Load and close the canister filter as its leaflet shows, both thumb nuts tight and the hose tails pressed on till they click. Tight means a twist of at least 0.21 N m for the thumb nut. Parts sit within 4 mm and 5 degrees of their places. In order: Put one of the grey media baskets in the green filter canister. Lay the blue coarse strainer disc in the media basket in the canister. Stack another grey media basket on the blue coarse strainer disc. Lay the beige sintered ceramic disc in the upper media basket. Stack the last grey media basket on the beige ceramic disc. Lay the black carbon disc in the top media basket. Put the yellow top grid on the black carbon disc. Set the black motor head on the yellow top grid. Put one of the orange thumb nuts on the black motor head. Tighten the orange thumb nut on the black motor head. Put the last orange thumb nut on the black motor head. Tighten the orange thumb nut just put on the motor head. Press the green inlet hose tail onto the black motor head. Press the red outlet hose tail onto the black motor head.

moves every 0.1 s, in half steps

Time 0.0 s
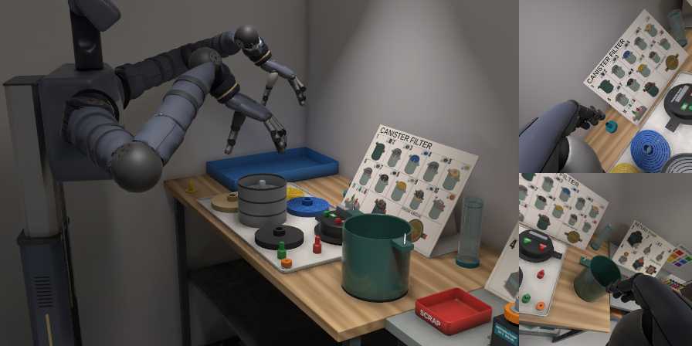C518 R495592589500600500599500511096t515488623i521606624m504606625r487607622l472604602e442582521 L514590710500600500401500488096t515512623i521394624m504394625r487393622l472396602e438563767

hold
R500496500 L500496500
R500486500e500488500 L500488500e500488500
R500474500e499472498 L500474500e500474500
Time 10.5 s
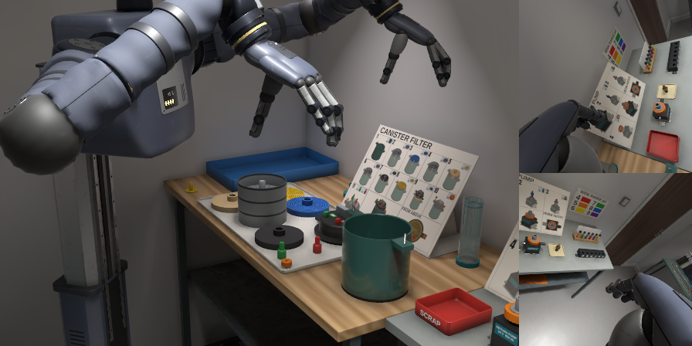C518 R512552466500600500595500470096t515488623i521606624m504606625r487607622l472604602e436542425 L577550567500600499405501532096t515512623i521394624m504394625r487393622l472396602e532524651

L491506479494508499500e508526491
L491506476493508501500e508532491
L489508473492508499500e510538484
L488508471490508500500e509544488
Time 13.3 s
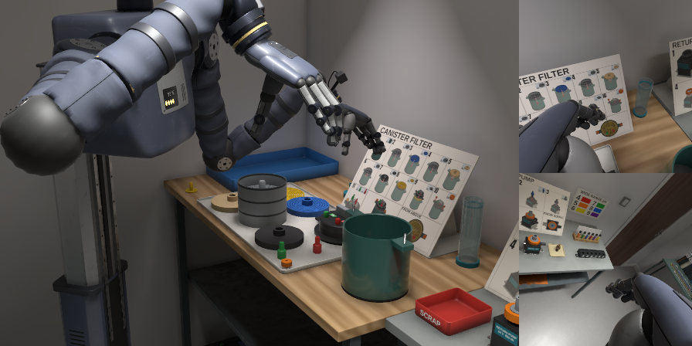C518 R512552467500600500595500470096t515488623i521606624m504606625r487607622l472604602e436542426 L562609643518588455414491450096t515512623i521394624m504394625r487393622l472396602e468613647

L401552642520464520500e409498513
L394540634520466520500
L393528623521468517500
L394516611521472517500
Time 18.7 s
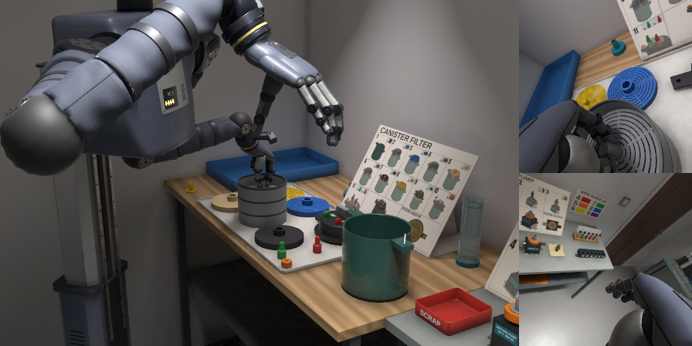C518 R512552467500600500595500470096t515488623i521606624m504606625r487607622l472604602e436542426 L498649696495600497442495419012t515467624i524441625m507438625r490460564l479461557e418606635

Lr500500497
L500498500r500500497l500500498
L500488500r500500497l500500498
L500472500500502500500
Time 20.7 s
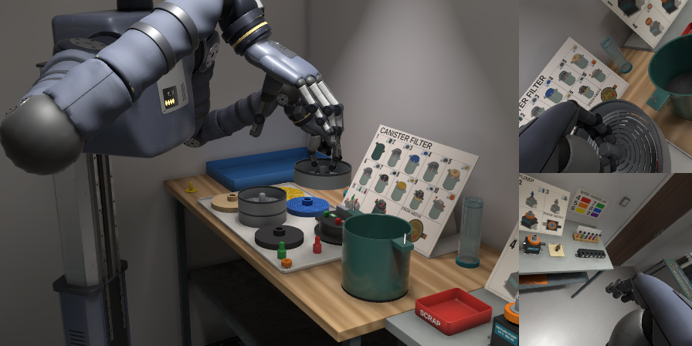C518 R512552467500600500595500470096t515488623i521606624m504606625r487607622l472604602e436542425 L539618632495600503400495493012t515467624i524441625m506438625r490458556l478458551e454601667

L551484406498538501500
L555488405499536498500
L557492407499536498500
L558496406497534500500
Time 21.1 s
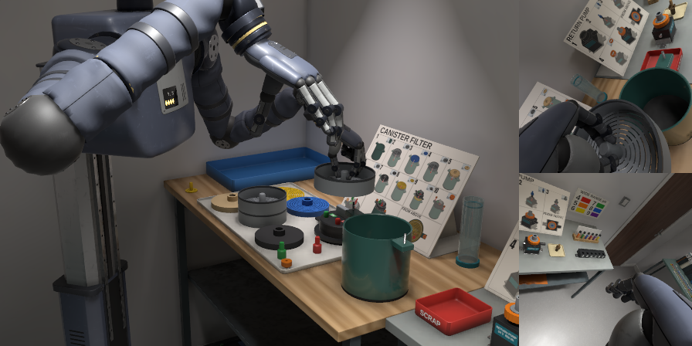C518 R512552467500600500595500470096t515488623i521606624m504606625r487607622l472604602e436542425 L551616612495600505402494521012t515467624i524441625m506438625r490458556l478458551e476601663

L558502406497532500500
L557510407497530500500
L550524418499526498500
L539536433499520498500
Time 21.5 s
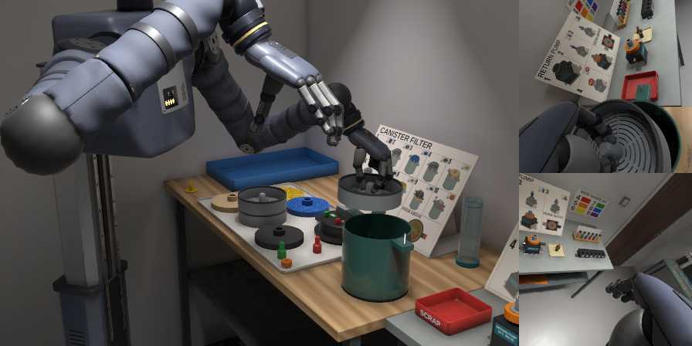C518 R512552467500600500595500470096t515488623i521606624m504606625r487607622l472604602e436542426 L564618593496600506410494542012t515467624i524441625m506438625r490458556l478458551e493602652

L523538459497514500500
L509530483497508500500
L502518496t500489497m500505497r500499499
L500508500
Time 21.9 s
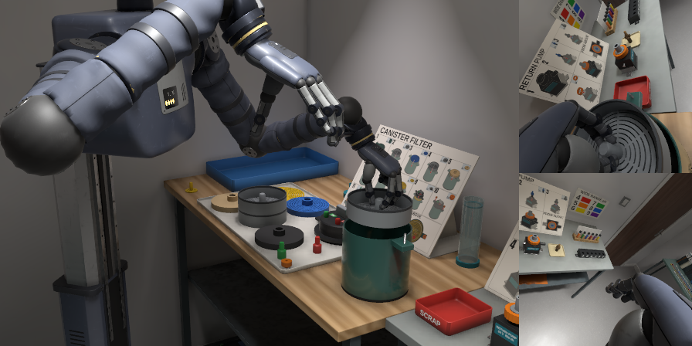C518 R512552467500600500595500470096t515488623i521606624m504606625r487607622l472604602e436542426 L567625588496600506413494549012t515467624i524441625m506438625r490458556l478458551e494603649

L499502498499500498500
hold
hold
L499506498
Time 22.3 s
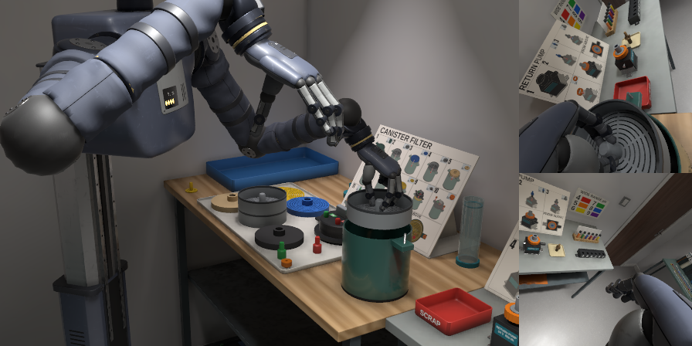C518 R512552466500600500595500470096t515488623i521606624m504606625r487607622l472604602e436542425 L567625587497600505413495549012t515467624i524441625m506438625r490457556l478458551e494604649

L498514497
L496522498
L499524498
L499524498
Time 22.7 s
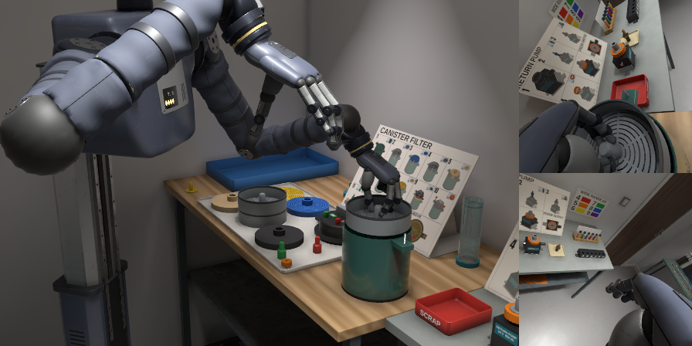C518 R512552467500600500595500470096t515488623i521606624m504606625r487607622l472604602e436542425 L567630587497600505413495549012t515467624i524441625m506438625r490457556l478458551e492605649

L500524500
L500534500
L500546500
L499562498
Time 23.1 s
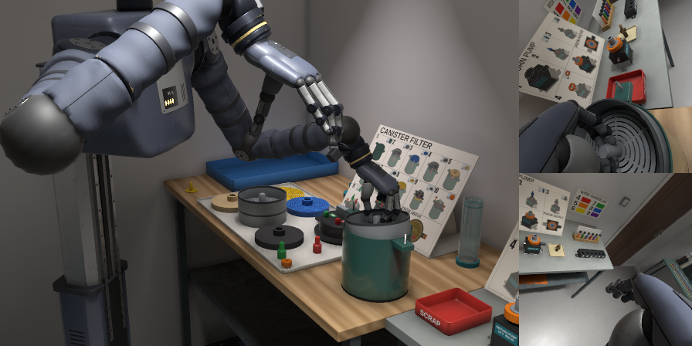C518 R512552467500600500595500470096t515488623i521606624m504606625r487607622l472604602e436542426 L566637587497600505413495549012t514468625i523442625m506439624r490457556l478458551e489606648

L500572497
L502576499
L500576500
L499574498
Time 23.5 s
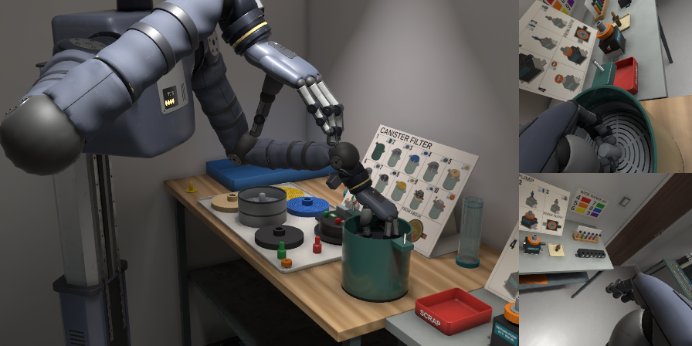C518 R512552467500600500595500470096t515488623i521606624m504606625r487607622l472604602e436542425 L566654587496600505413494549012t514468625i523442625m506439624r490457556l478458551e485608646

L502570499
L500558500
L499542498
L500526500
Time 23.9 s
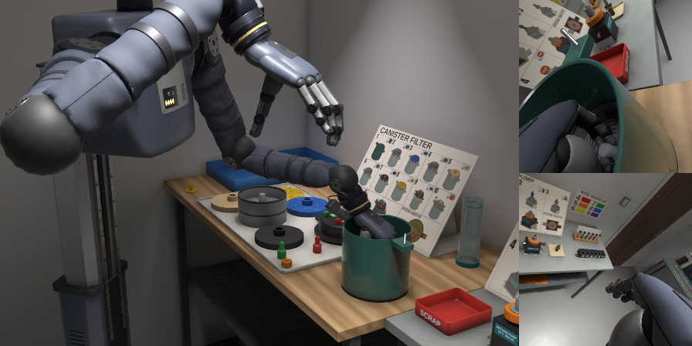C518 R512552467500600500595500470096t515488623i521606624m504606625r487607622l472604602e436542425 L566666587496600505413494549012t514468625i523442625m506439624r490457556l478458551e483610644

L500518500t502487496i499504499m500504499
L500510500
hold
hold
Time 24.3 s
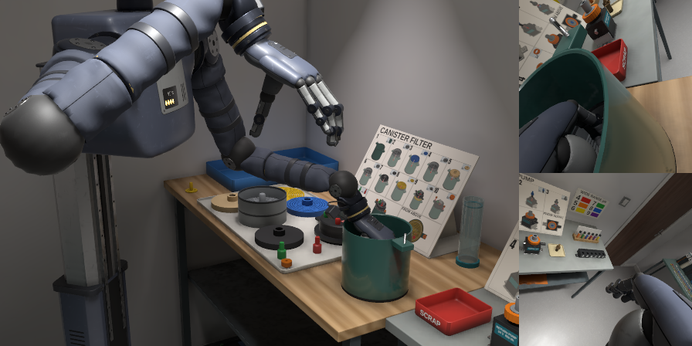C518 R512552467500600500595500470096t515488623i521606624m504606625r487607622l472604602e436542425 L566669587497600505413494549012t515467624i523441626m506438625r490457556l478458551e483611643

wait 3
L502498499
hold
hold
Lt502490497
Lt501495499i500502499m500502499
Lt500501500i500499500m500499500
Lt500502500i500498500m500498500
L500498500t500502500i500497500m500497500
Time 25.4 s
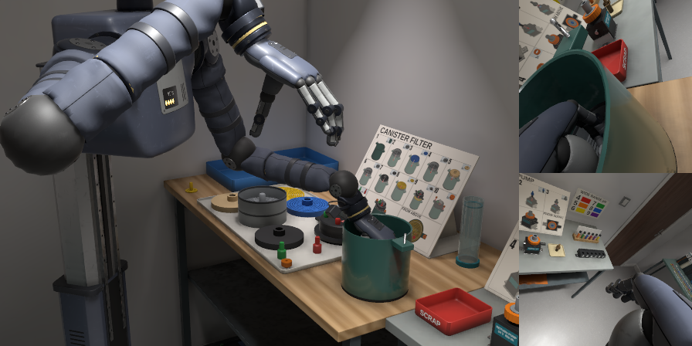C518 R512552467500600500595500470096t515488623i521606624m504606625r487607622l472604602e436542425 L567669587497600505413495549016t514469625i523440626m506437625r490457556l478458551e483611643

Lt500503500i500496500m500496500
Lt500509499i500489500m500491500r500501502l500501501
Lt500510500i500487500m500490500r500502506l501502505
Lm500494500r500501505l500501504
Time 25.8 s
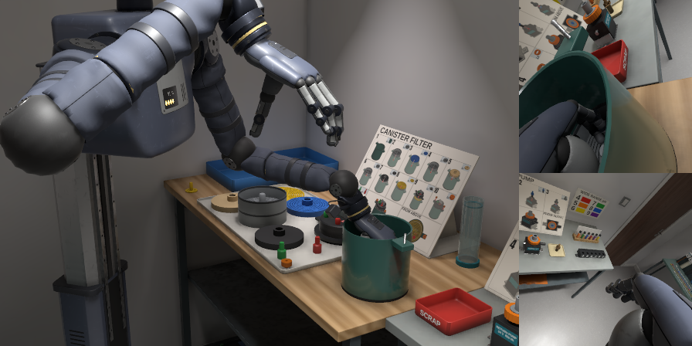C518 R512552467500600500595500470096t515488623i521606624m504606625r487607622l472604602e436542426 L567669587497600505413495549033t514477624i524430626m506428625r490458558l478459552e483610643

Li500496500r500501503l501502504
Lt501501500r500500502l501502503
Lr500500502l501501503
Lr500500502
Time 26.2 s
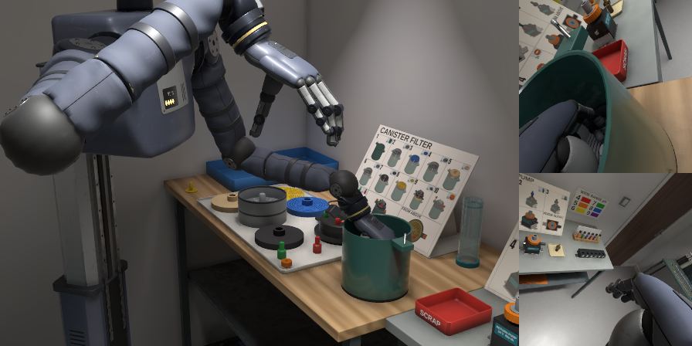C518 R512552467500600500595500470096t515488623i521606624m504606625r487607622l472604602e436542426 L567669587497600505413495549039t515480625i524426626m506426625r490459563l479461558e483610643

Lr500500502l500500502
L500498500r500500502
L500486500r500500502l500500501
L500470500t500502500i500499500m500499500
L500450500t500504500i500497500m500496500r500501501
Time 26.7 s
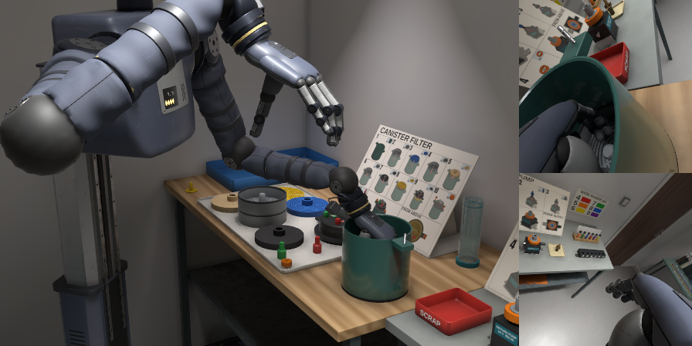C518 R512552467500600500595500470096t515488623i521606624m504606625r487607622l472604602e436542425 L567666587497600505413495549040t515481625i524425626m506426625r490459565l478461559e483610644

L500430500
L500416500
L498412501
L499408508500496500500
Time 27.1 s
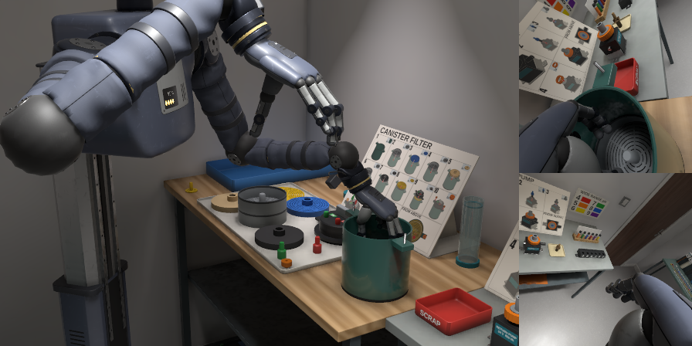C518 R512552467500600500595500470096t515488623i521606624m504606625r487607622l472604602e436542425 L567648587497600505413495549046t515484625i524423626m506422625r490460566l478461559e486608647

L496404518500488500500
L490410539500482500500
L484422564500480500500e490488533
L478444586500478503500
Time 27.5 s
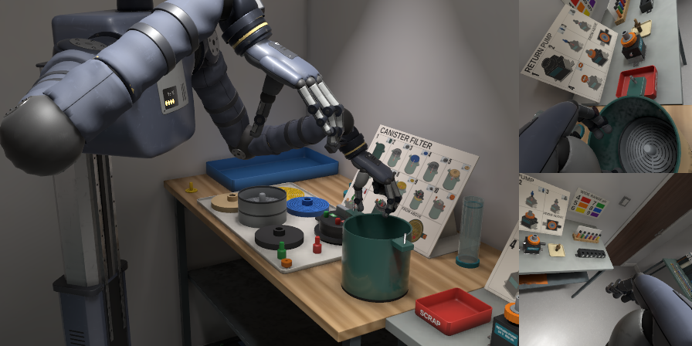C518 R512552466500600500595500470096t515488623i521606624m504606625r487607622l472604602e436542426 L565629595497600505408496538047t515484625i524423626m506422625r490460566l478461559e486605653

L477462597500476503500
L476478603500474500500
L476490605502474499500
L476498605501472502500
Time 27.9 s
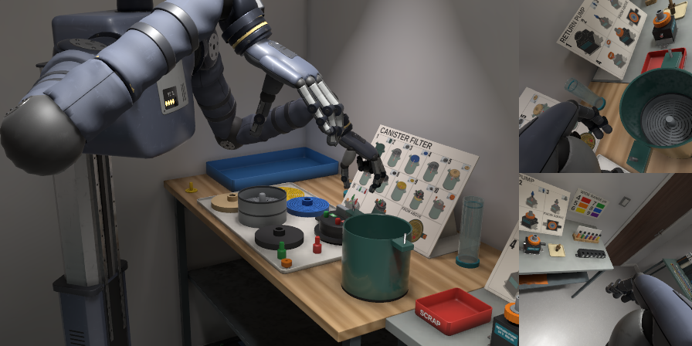C518 R512552467500600500596500470096t515488623i521606624m504606625r487607622l472604602e436542426 L559623617496600504402496520047t515484625i524423626m506422625r490460566l478461559e476601664

L475504604501472502500
L475512604500470500500
L473516605502470499500
L473520605503470500500
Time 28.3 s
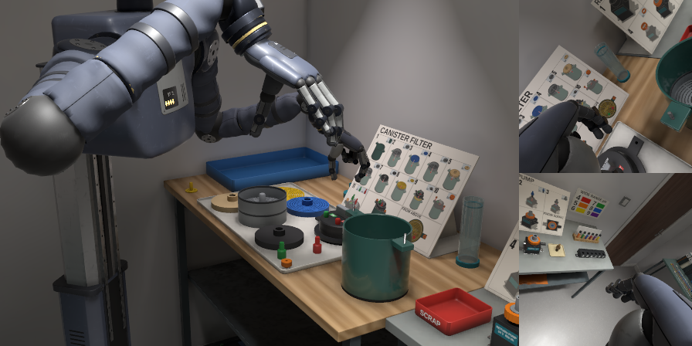C518 R512552467500600500595500470096t515488623i521606624m504606625r487607622l472604602e436542426 L553625640495600503400495497047t515484625i524423626m506422625r490460566l478461559e461598670

L476524603503470500500
L476526603500468500500
L475530601500468500500
L475532601502470499500
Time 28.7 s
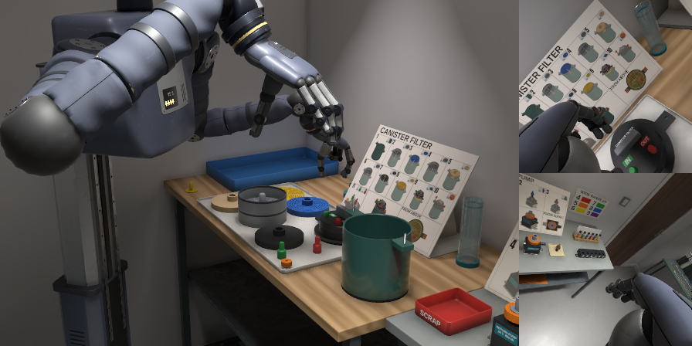C518 R512552467500600500595500470096t515488623i521606624m504606625r487607622l472604602e436542426 L548631662495600501404495474047t515484625i524423626m506422625r490460566l478461559e449598670

L475534601503472500500
L477536600503472500500
L478538599502472499500
L477542597500472500500
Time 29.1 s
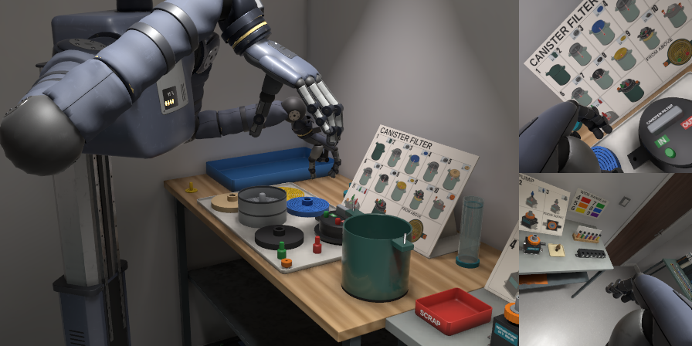C518 R512552467500600500595500470096t515488623i521606624m504606625r487607622l472604602e436542426 L542639685495600501411496454047t515484625i524423626m506422625r490460566l478461559e443598668

L476544595500474500500
L476546593502476499500
L478550591502478499500
L480552582503480500500
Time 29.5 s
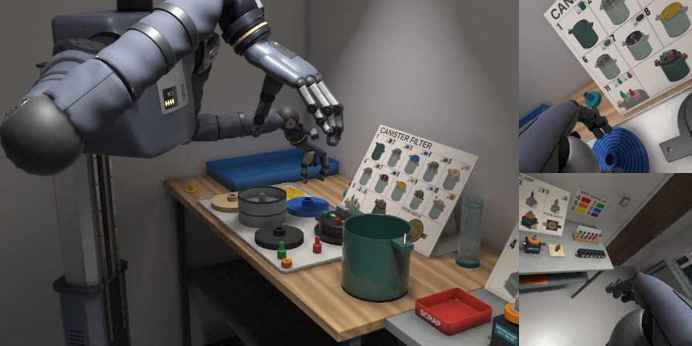C518 R512552467500600500595500470096t515488623i521606624m504606625r487607622l472604602e436542426 L537649705495600500421496438047t515484625i524423626m506422625r490460566l478461559e443599667

L485552565503484500500
L491542543502490499500
L496530521500494500500
L498516507
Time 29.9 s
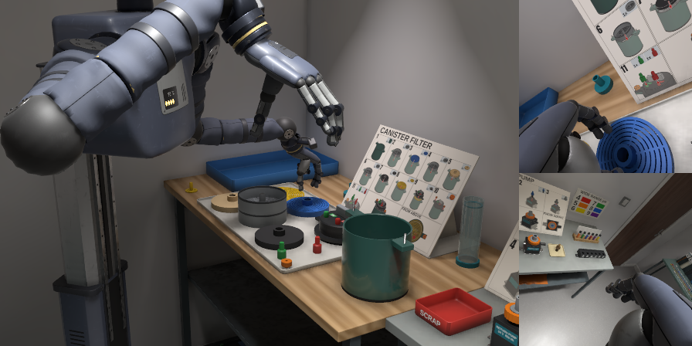C518 R512552467500600500595500470096t515488623i521606624m504606625r487607622l472604602e436542426 L534659715495600499427496432047t515484625i524423626m506422625r490460566l478461559e446600667

hold
hold
hold
L502514499
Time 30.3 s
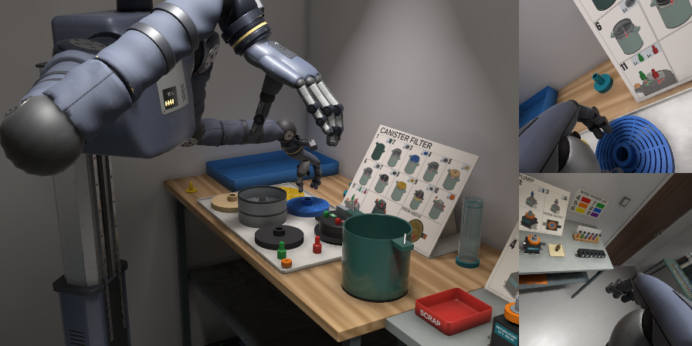C518 R512552467500600500595500470096t515488623i521606624m504606625r487607622l472604602e436542426 L534659716495600500427496432047t515484625i524423626m506422625r490460566l478461559e446600666

L502530499502500499500
L500540500
L500542500t500494500i500505500m500504500
L502534499m500505500
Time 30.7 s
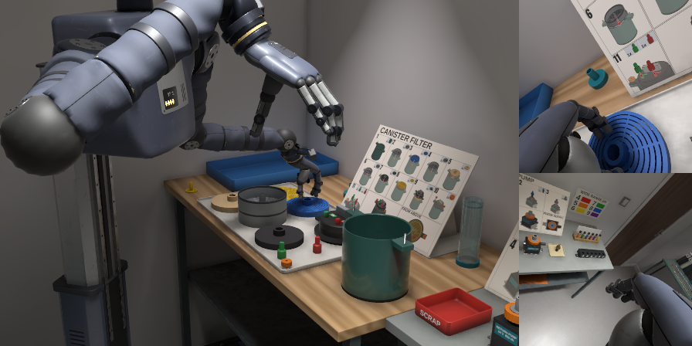C518 R512552467500600500595500470096t515488623i521606624m504606625r487607622l472604602e436542426 L534667716495600500427497432044t515483625i524424626m506423625r490460566l478461559e448602664

L500524500t500494500i500506500
L501512502t500495500i500506500m500504500
Lt500496500i500506500m500504500
Lt500501500i500506500m500504500
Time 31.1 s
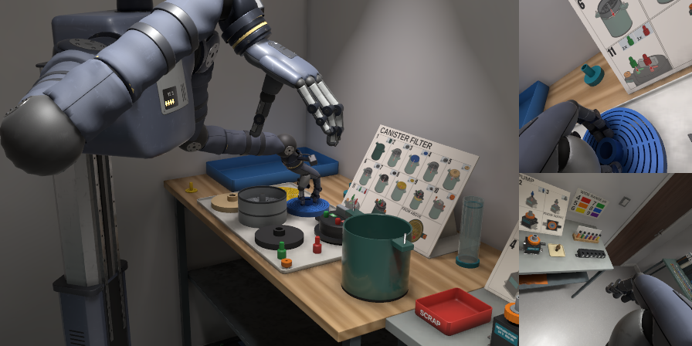C518 R512552467500600500595500470096t515488623i521606624m504606625r487607622l472604602e436542426 L535670716495600500427497432031t515476625i524432626m506429625r490460566l478461559e449603664

Li500501500m500504501
Lm500504500
Lm500505500
Lt500496499i500503499m500502499
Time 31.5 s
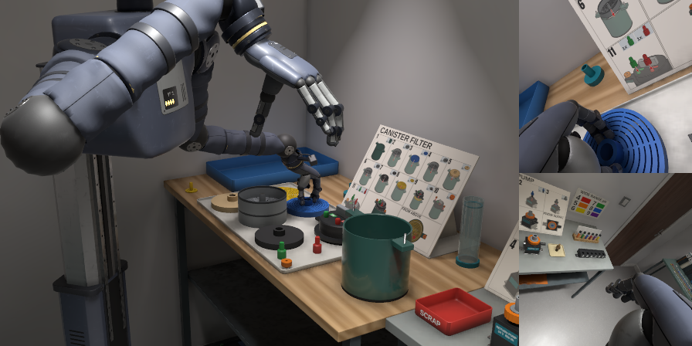C518 R512552467500600500595500470096t515488623i521606624m504606625r487607622l472604602e436542426 L535670716495600500427497432031t515479625i524433626m506434626r490460566l478461559e449603664

Lt501490498i500506499m500503499r500500498l501499499
Lt501489498m500503498r500500497l501499497
Li499505499m500504498r500500497
L500496500t500489498i499506498m500505498r500500497l501500497
L500482500r500500497
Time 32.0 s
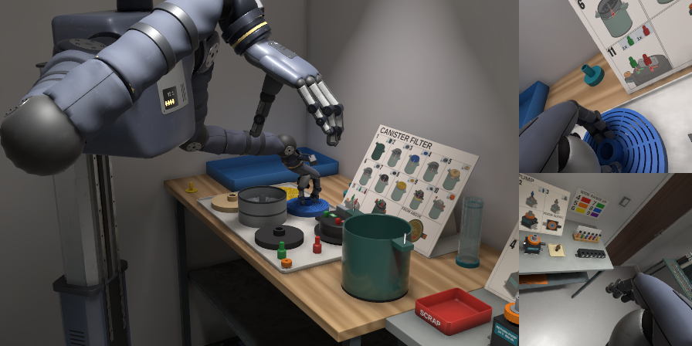C518 R512552467500600500595500470096t515488623i521606624m504606625r487607622l472604602e436542426 L535670716495600500427497432027t515477624i524435625m506433625r490460562l479461556e449603664

L500462500r500500497l500500498
L500436497500506500500t501489498i499505499r500500497l500500498
L502414493500512500500t501488498l500500498
L503400485500514500500t502486497i499506498m500506498r500499497l500499498
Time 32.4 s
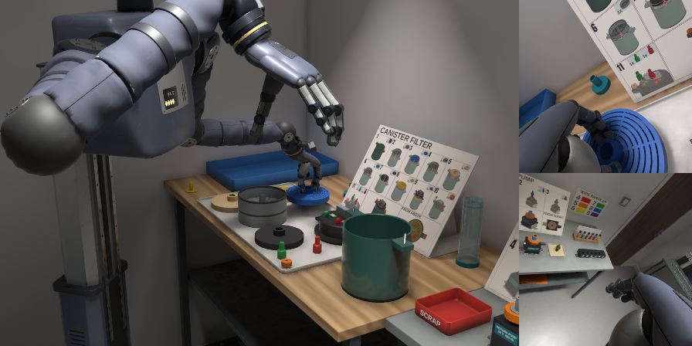C518 R512552467500600500595500470096t515488623i521606624m504606625r487607622l472604602e436542426 L535657715496600501424497435027t515476624i524435625m506433625r490460559l479460553e445599667

L504396476500516500500t502485497i499508498m500507498
L508396465500520500500t502484496l500499499e480462533
L513400454498522501500r500499499l500499499
L515406442498522501500
